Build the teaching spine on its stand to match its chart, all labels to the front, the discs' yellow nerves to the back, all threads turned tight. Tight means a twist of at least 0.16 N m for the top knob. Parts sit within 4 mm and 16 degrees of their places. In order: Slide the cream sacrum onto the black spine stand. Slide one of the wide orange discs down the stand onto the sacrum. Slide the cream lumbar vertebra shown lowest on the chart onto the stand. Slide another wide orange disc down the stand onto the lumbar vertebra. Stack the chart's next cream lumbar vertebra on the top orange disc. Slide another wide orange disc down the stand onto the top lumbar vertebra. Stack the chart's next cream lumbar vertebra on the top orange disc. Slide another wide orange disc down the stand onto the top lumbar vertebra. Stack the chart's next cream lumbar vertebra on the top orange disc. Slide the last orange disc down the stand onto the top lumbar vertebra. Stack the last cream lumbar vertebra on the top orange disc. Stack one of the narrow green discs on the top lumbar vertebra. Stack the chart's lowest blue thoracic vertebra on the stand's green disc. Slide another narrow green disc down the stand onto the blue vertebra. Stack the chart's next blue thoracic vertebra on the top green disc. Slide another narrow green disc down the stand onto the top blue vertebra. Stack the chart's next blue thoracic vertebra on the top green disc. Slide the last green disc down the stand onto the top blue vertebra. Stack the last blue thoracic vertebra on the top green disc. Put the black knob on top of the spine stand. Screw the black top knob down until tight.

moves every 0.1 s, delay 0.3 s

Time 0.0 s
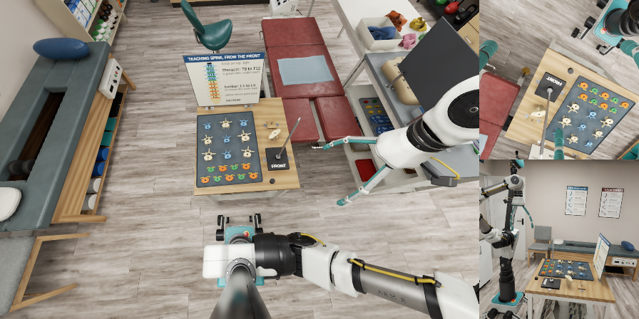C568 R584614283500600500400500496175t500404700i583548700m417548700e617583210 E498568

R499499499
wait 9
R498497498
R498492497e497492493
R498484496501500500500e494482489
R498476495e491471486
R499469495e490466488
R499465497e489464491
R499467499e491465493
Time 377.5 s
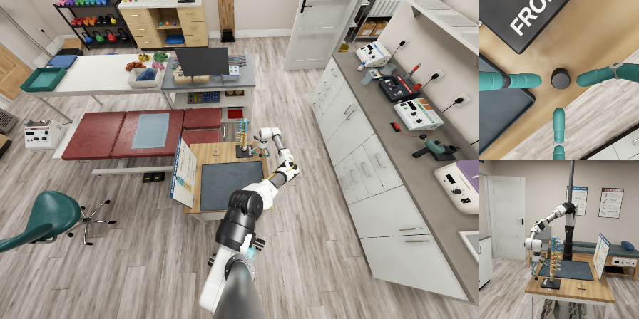C562 R548803422500600500595500532047t500470667i526515667m474515667e570705338 E431561

R501522498t500506498i493496498m507496498
R500518498t500499501i500501501m500500501
R499511498
hold
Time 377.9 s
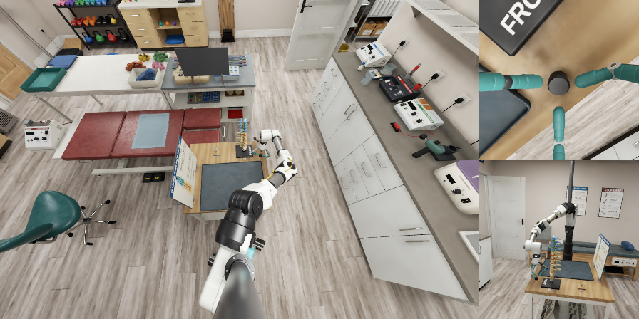C562 R549809422500600499595501532042t500473667i523513667m476514667e567707338 E431561

hold
Ri501500500
hold
hold
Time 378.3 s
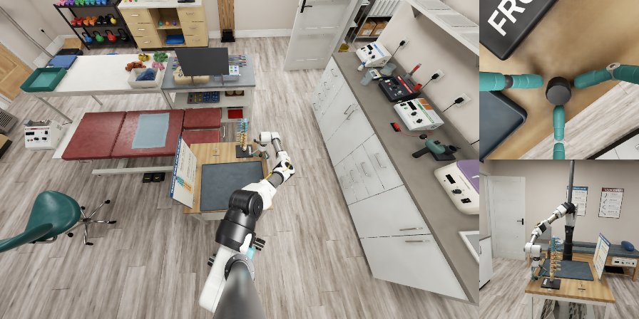C562 R549814422500600499595501532042t500472668i523514668m477513667e565709339 E431561

Rt500505500i496497500m504498500
hold
Rt500505500i496497500m504498500
Rt500505500i495498500m504498500
Rt500505500i495498500m504497500
Rt500505500i495498500m504497500
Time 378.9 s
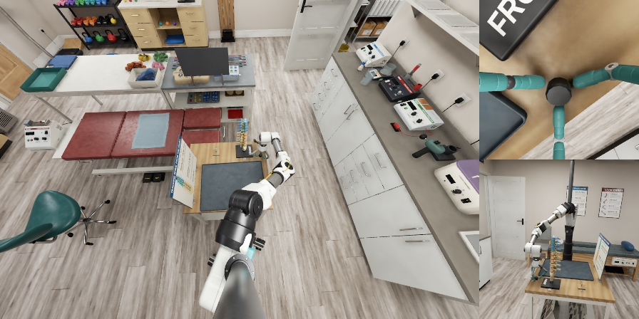C562 R549814422500600500595500532035t500476668i521512668m479512668e565709339 E431561

Rt500501500i500499500m501500500
Rt500504497i496497497m504498497
Rt500508495i491494495m509495495
Rt500510494i488493493m511493493
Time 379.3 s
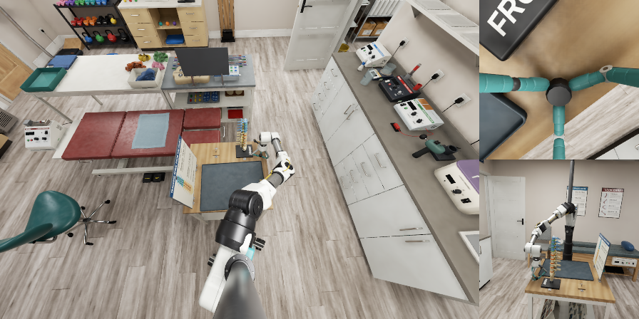C562 R549814422500600500595500532026t500481668i516510668m483510668e565709339 E431561

R500493499
R500483499
R500469498t500508496e509491499
R500454496e516485496
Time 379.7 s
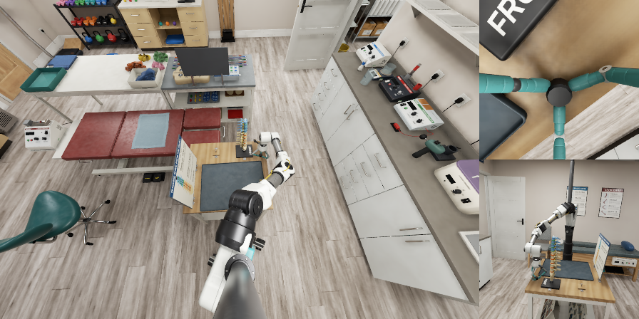C562 R549814422500600500595500532024t500483666i516509667m484510667e565709339 E431561

R503445487e524482489
R508442474e532480479
R512445460e536484467
R514450450e532498456
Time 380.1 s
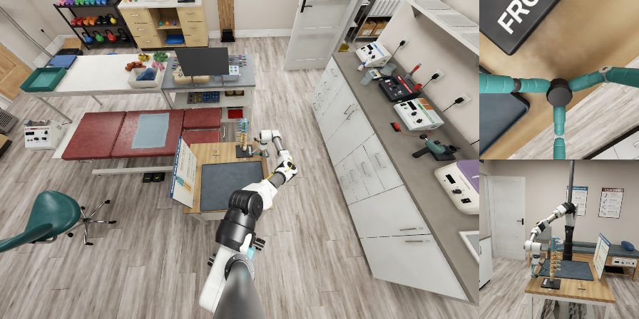C562 R549807422500600500595500532024t500483666i516510667m484510667e569707337 E431561

R509451449e522510455
R499446456e514510465
R487439470e509499484
R477435483e505489504
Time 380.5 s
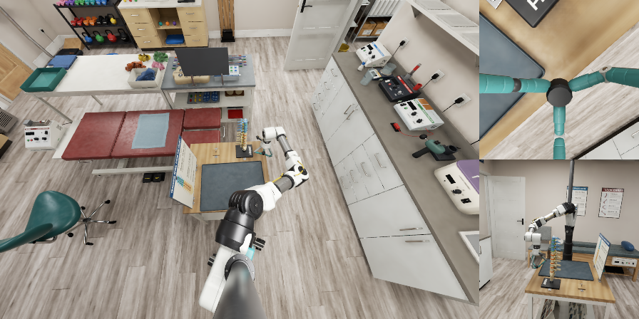C562 R552789412500600500595500532024t500483666i516510667m484510667e581701327 E431561

R469434494e500484519
R465435501e495482529
R462436505e491481535
R461436507e488480538
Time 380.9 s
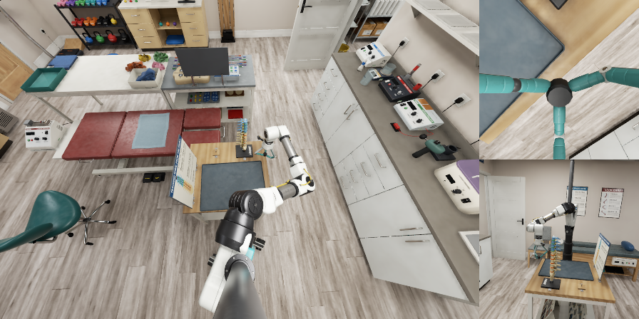C562 R551771401499600501595500532024t500483666i516510667m484510667e586703317 E431561

R461436507e489474539
R461436507e487471541
R461436507
R461436507
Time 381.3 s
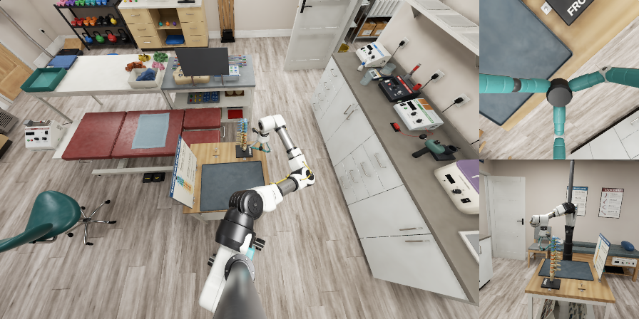C562 R540750402500600500595500532024t500483666i516510667m484510667e585697326 E431561

R461436508e478469541
R462436509e480458539
R466439517e479451538
R471446529e475449538
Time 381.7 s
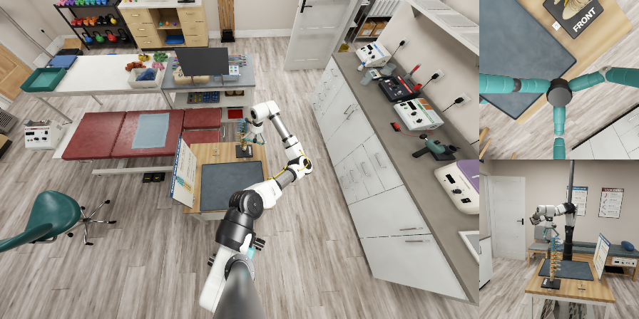C562 R528730404500600500595500532024t500483666i516510667m484510667e580688338 E431561

R480458542t500507497i488493493m511494494
R490473553
R499485553e467485527
R505494545e472492521
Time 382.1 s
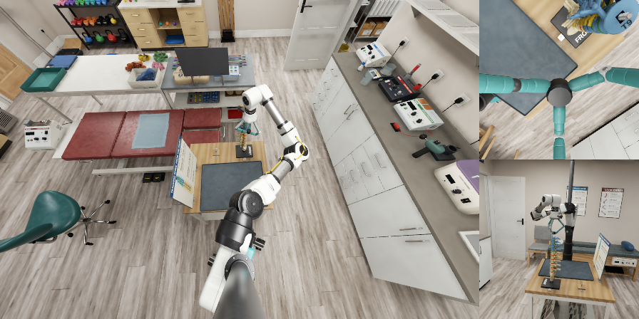C562 R517710410500600500595500532024t500483666i516510667m484510667e573674351 E431561

R505497531e479498514
R504499516
hold
hold
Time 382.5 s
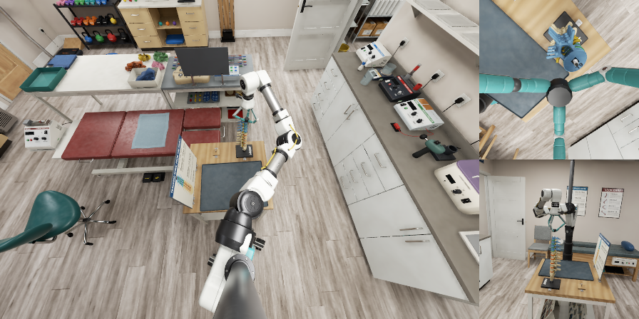C562 R515704426499600499595501532024t500483666i516510667m484510667e563666359 E431561

hold
hold
R499499499501500499500
R498500500
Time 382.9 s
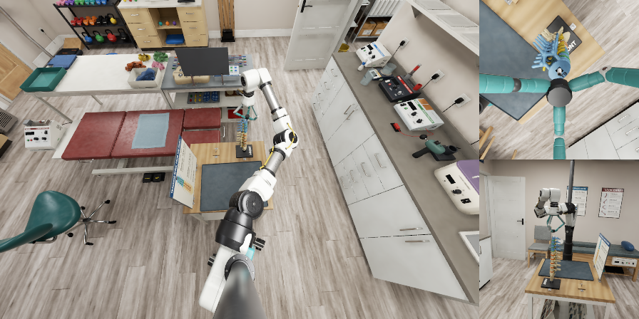C562 R516704430500600499595501532024t500483666i516510667m484510667e561667361 E431561

R496502502
R495503503
R495503503501500499500
R495503502e492502505
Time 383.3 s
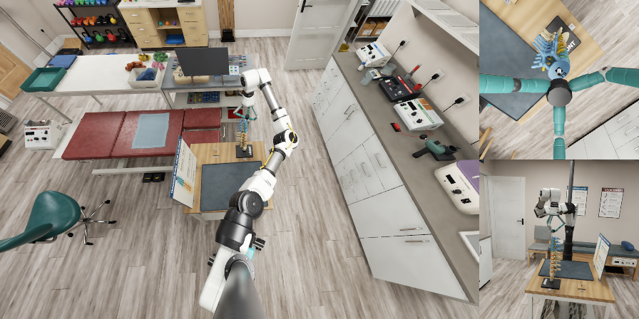C562 R515704431500600500595500532024t500483666i516510667m484510667e561667361 E431561

R495503502
R495503502
R496502502500500499500
R498500500
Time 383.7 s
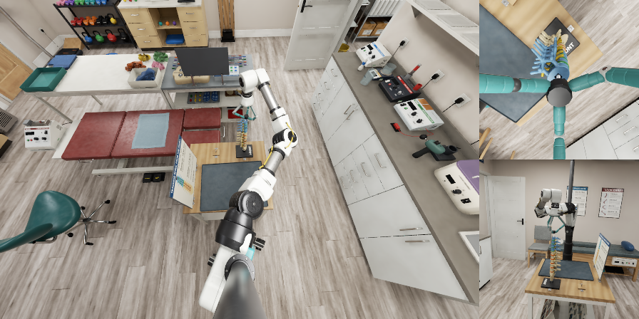C562 R514706432501600501595499532024t500483666i516510667m484510667e559666362 E431561

R500500498
R501501497e498505500
R501502497e497505501
R501503497e497506501
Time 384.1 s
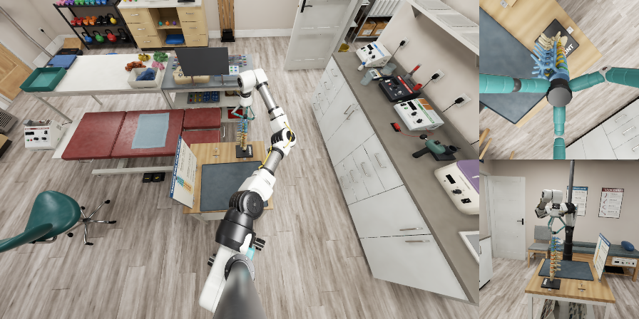C562 R513707433502600501595498532024t500483666i516510667m484510667e558667363 E431561

R501503497e498506500
R501503497e499503500
R501503497
R501503498
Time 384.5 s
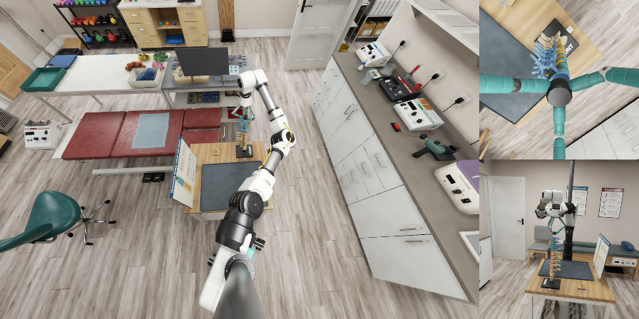C562 R513707433502600501595498532024t500483666i516510667m484510667e558668362 E431561

R500504498
R500504498
R499504498
R500504498
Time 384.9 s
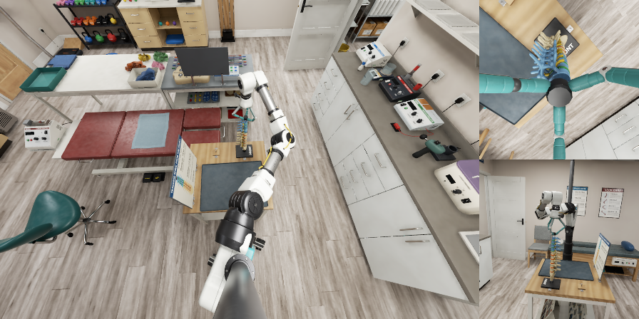C562 R514709433502600501595497532024t500483666i516510667m484510667e558670362 E431561

hold
Rt500506498i487494492m512494494
hold
hold
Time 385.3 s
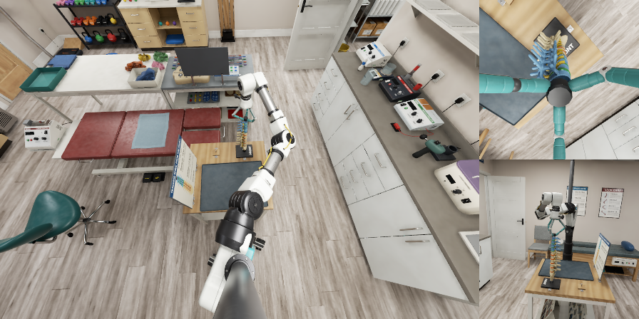C562 R513711433503600501595497532024t500483666i516510667m484510667e559670362 E431561

Rt500504498i492496495m508496496
Rt500501499i498499499m502499499
Rt500499500i501500500m499500500
Rt500499500i501501500m499501500
Rt500498500i502501500m498501500
Rt500497500i502501500m498501500
Rt500494500i505502500m495502500
Rm496502500
Rt500497501
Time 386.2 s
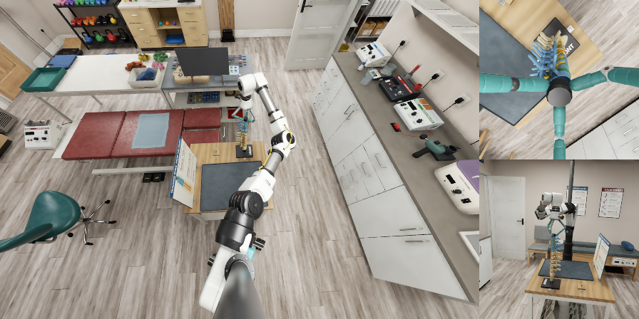C562 R514711433502600501595498532029t500480667i518511667m482511667e559670362 E431561

Rm499500501
R500498499500494500500i500500501
R500498499500476501500
R500498498499457501500
R500498498499443502500
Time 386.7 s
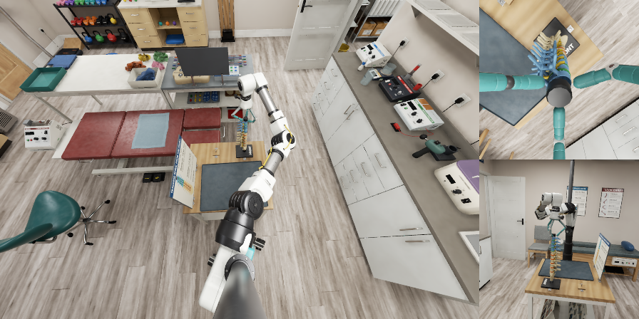C562 R514711433502600501595497532039t500474668i522513667m478513667e559670362 E431561

R501498498499437501500e497500502
R501498498499436501500
R500498498499435500500
R500498498500435500500
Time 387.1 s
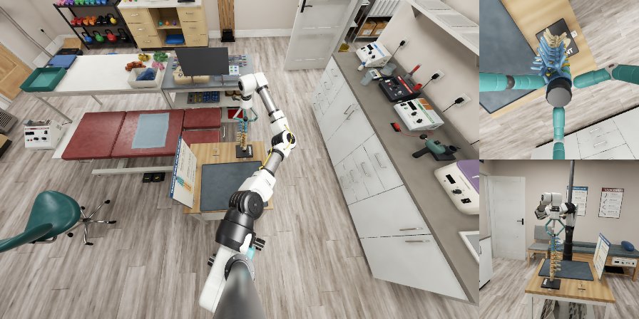C562 R513711433501600501577499564039t500474668i522513668m477513668e559670361 E431561

R499498498500441500500
R500498498500459500500
hold
hold
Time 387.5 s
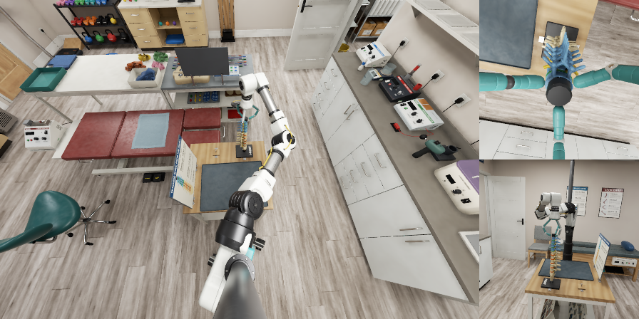C562 R514711433500600500516500599039t500474668i522513668m477513668e559670361 E431561

hold
hold
Rt500501500i499499500m501500500
Rt500505500i495497500m505498500
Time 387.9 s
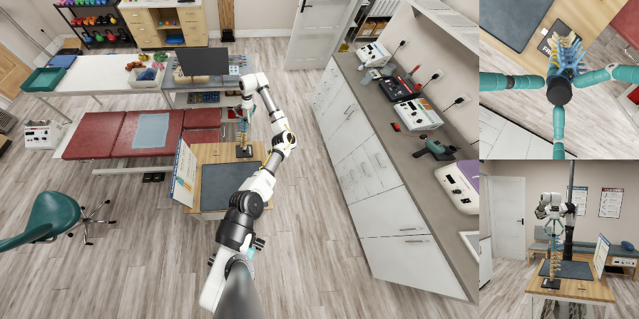C562 R514711433500600500480500598039t500474668i522513668m477513668e559670361 E431561

Rt500505500
Rt500505500i495497500m505497500
Rt500505500i495497500m504497500
Rt500505500i499500500m504497500
R500499498t500502498i497498498m503498498
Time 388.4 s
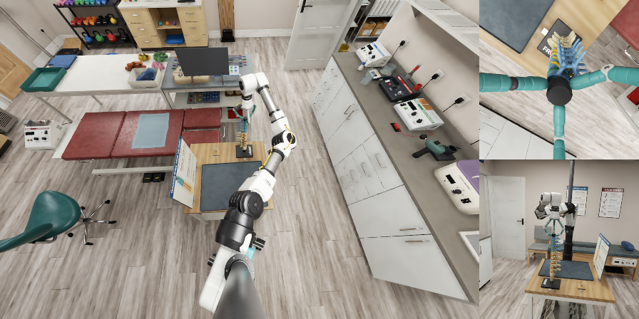C562 R514711433500600500480500598029t500479668i518510668m482511668e559670361 E431561

Rt500506496i492495495m508496495
Rt500507495i490494494m509495494
R500498498500516500500
R500498498500539500500
R500498498500559500500
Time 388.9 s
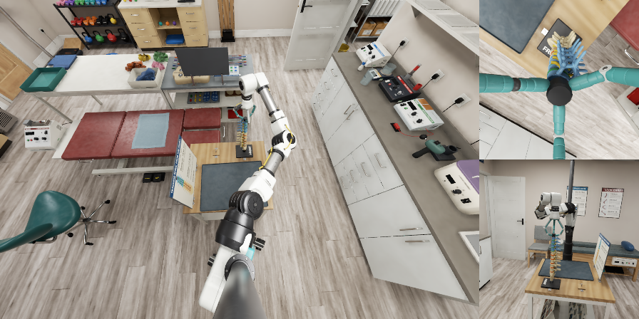C562 R514711433500600500480500598024t500482667i516509667m484509667e559670361 E431561

R499498498500569500500
R499498498500573500500t500507496i489495494
R500498499500574500500t500508496i488494494m510494495
R500498499500574500500t500509495i487493493m511493494
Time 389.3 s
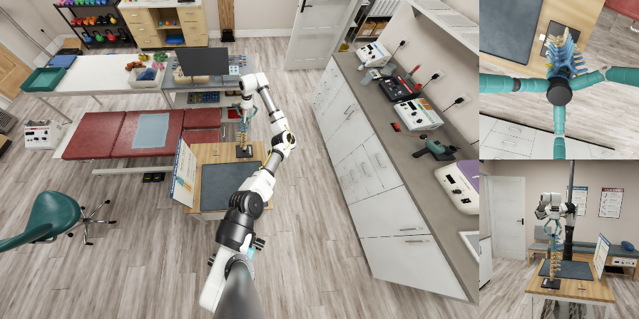C562 R514711432500600500522500598024t500482667i517509667m485509667e559670361 E431561

R500498499500574500500
R500498499500574500500
R500498499500575500500i487494493m512494494e497499502
R500498499500575500500
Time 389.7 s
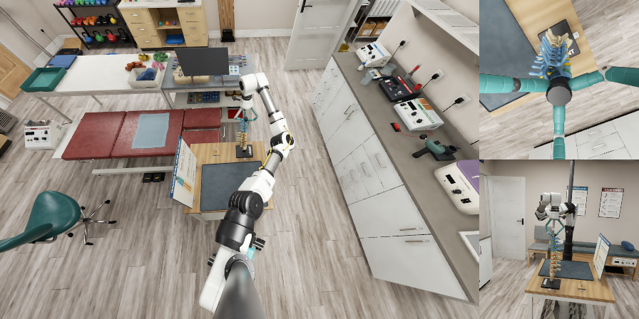C562 R514711432500600500586500551024t500482667i516509667m484509667e558672362 E431561

R500498499500575500500e498497502
R500498499500574500500
R500497499500574500500e498496502
R500497499500574500500
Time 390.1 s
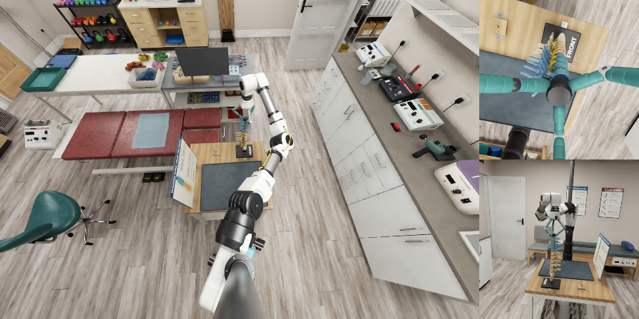C562 R514711433500600500596500471024t500482666i516509667m484509667e558673362 E431561

R501497499500575500500e499494502
R501498499500575500500
R501497499500575500500
R501497498500574500500e498497502
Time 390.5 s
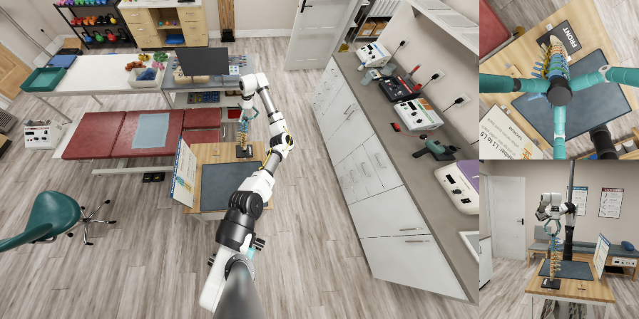C562 R513711433500600500543500410024t500482666i516509667m484510667e558674362 E431561

R501497498500574500500
R501497498500574500500e499496501
R501497498500575500500
R501497498500575500500e499496501
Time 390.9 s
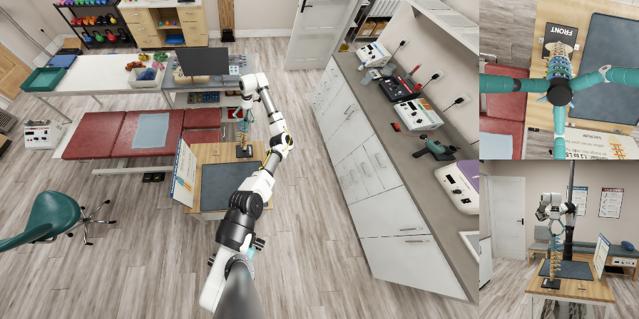C562 R514711433500600500463500407024t500482666i516509667m484510667e558674362 E431561

R501497498500574500500
R501497498500574500500e499497501
R500497498500574500500
R500497498500574500500e499496501
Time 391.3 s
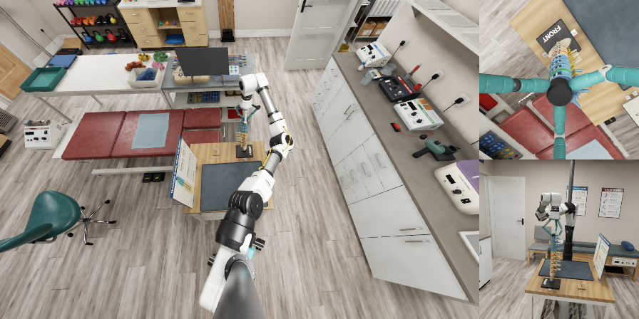C562 R514711432500600500406500465024t500482666i516509667m485510667e557674362 E431561

R500497498500574500500
R500497498501558500500
R500497497501536500500
Rt500508496i486495492m510493494
